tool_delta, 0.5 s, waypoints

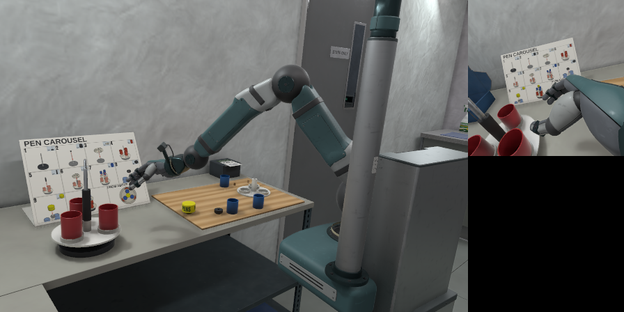R -299 387 1135, -76 59 -28, -34 1 94, 52, tips 15 13 124, 21 80 126, 4 80 125. Camera 564, 2 24 97, 100 -7 0

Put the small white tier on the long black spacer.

R388576361473499519500t500500500i500501500m500501500
